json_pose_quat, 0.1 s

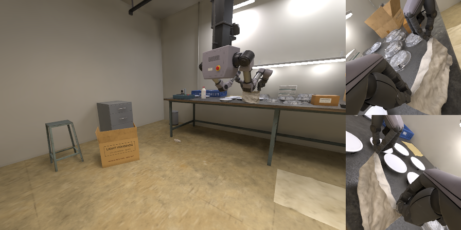R 639 -91 961, 8 8 -99, 70 70 11, 0, tips 17 52 120, 22 60 127, 5 46 121, -12 43 56, -28 40 51. L 639 98 962, 8 -8 -99, -70 70 -11, 0, tips 14 -43 125, 21 -51 126, 5 -46 124, -12 -43 55, -28 -40 50. Base. Camera -1119 -854 1037, 55 81 -21, 83 -56 -2
{"right": {"position": [0.639, -0.091, 0.961], "rotation": [0.020, 0.382, 0.923, 0.050], "gripper": 0.000, "thumb": [0.017, 0.052, 0.120], "index": [0.022, 0.060, 0.127], "middle": [0.005, 0.046, 0.121], "ring": [-0.012, 0.043, 0.056], "little": [-0.028, 0.040, 0.051]}, "left": {"position": [0.639, 0.098, 0.962], "rotation": [0.022, -0.383, 0.922, -0.052], "gripper": 0.000, "thumb": [0.014, -0.043, 0.125], "index": [0.021, -0.051, 0.126], "middle": [0.005, -0.046, 0.124], "ring": [-0.012, -0.043, 0.055], "little": [-0.028, -0.040, 0.050]}, "base": [0.000, 0.000, 0.000]}

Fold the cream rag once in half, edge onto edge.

{"right": {"position": [0.653, -0.091, 0.947], "rotation": [0.025, 0.381, 0.922, 0.056], "thumb": [0.020, 0.075, 0.105], "index": [0.019, 0.035, 0.116], "middle": [0.005, 0.037, 0.115]}, "left": {"position": [0.653, 0.098, 0.948], "rotation": [0.023, -0.383, 0.922, -0.060], "thumb": [0.021, -0.082, 0.101], "index": [0.019, -0.027, 0.114], "middle": [0.005, -0.030, 0.113], "ring": [-0.012, -0.043, 0.056], "little": [-0.027, -0.040, 0.051]}}
